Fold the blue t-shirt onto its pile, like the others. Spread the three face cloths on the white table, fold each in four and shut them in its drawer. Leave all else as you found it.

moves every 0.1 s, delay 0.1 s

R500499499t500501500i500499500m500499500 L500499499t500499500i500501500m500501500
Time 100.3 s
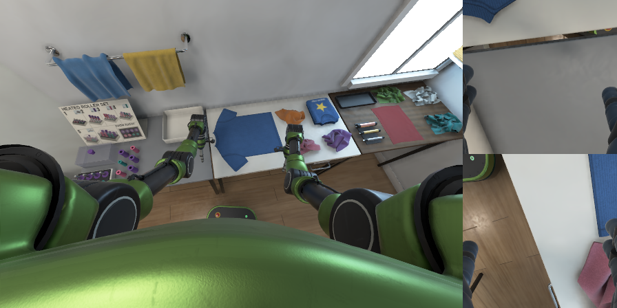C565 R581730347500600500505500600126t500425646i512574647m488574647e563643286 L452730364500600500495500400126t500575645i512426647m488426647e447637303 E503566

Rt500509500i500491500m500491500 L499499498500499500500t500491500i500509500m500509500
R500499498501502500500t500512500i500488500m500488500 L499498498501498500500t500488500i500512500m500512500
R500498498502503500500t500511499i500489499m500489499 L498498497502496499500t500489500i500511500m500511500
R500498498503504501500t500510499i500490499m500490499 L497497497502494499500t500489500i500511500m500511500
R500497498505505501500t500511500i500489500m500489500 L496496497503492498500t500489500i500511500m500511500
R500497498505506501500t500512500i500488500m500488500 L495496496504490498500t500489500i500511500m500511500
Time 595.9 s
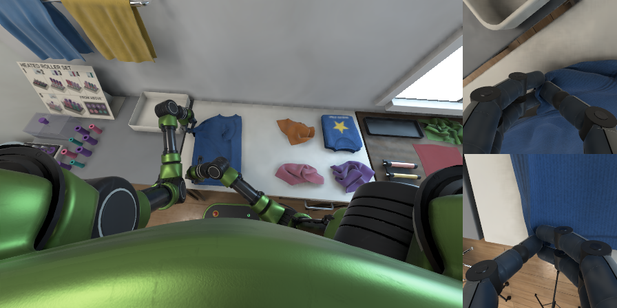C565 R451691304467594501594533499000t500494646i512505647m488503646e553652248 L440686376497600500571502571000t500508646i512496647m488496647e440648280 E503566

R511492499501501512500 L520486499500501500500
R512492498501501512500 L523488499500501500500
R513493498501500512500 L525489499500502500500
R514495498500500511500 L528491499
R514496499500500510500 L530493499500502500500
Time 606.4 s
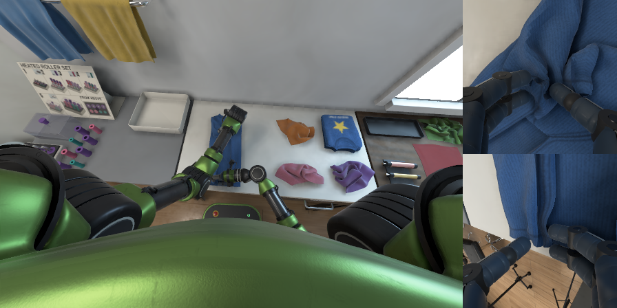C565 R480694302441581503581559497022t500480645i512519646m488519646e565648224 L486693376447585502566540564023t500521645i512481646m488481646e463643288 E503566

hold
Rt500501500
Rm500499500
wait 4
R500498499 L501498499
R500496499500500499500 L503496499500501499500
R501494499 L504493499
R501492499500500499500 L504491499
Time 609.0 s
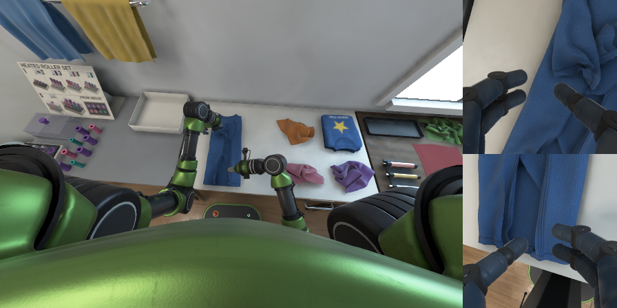C565 R505676312470592524595527517024t500479645i512520647m488520646e562648220 L469674366484597518597512521026t500523645i512479646m488479646e448649274 E503566

R526492520511494487500 L475494483506518499500
R524492521510494487500 L477495483508518502500
R524493522510494487500 L477494483509519504500
R524493525510493487500 L478495482509519504500
R523494526510493487500 L478496481509519504500
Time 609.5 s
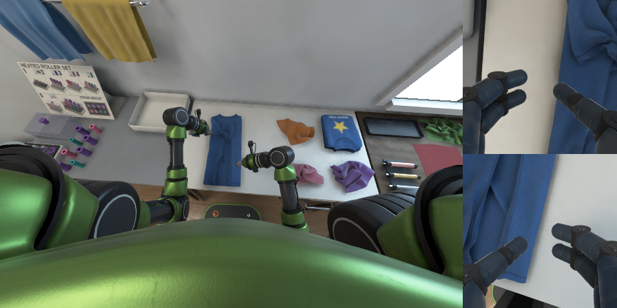C565 R517673322485592537596504528024t500479645i512520647m488520646e558649225 L458671359492595532599511493026t500523645i512479646m488479646e444651265 E503566

R523494528510493488500 L479496481509518504500
R522495528509494488500 L480496482509518504500
R520496527509494489500 L483497483509516504500
R518497525508495490500 L485498484508515503500
R515498521507496491500 L487499487506512503500
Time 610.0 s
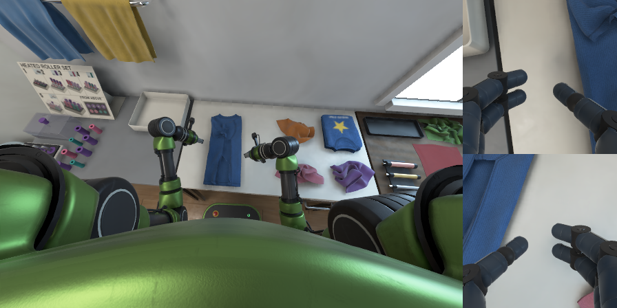C565 R527670335497587549591482537024t500479645i512520647m488520646e556651234 L449670352498588547593519468026t500523645i512479646m488479646e443652254 E503566

R512498518506497493500 L489499489505510503500
R509499514504497494500 L492500491504508502500
R507499510503498496500 L494499493503506501500
R504499505 L497499496
hold
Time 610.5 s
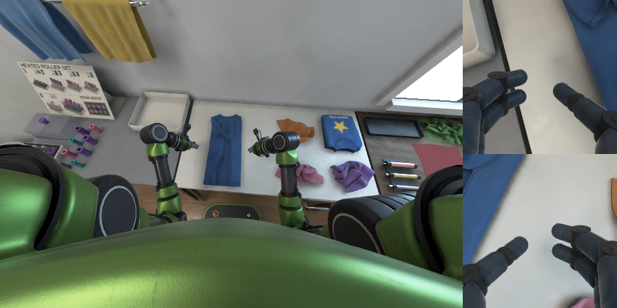C565 R532670343502583555587471540024t500479645i512520647m488520646e555652240 L445670348503585553587525457026t500523645i512479646m488479646e444652248 E503566

hold
hold
L503500502498498500500
L507500505497496499500
L512501510494493498500
L516502514492490496500
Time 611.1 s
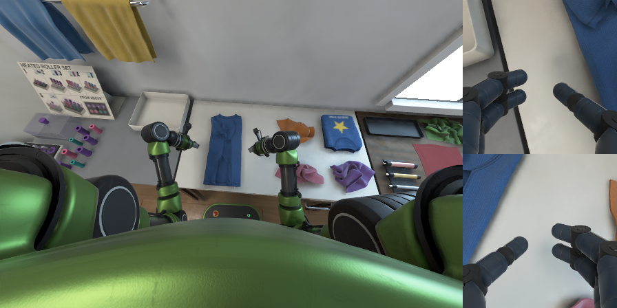C565 R532670343502583556587471540024t500479645i512520647m488520646e555652240 L446670349502586551588523458026t500523645i512479646m488479646e444652249 E503566

L520504517490488495500
L522504519489487494500
L523505519488486494500
L523506519488485494500
L522507518488485495500
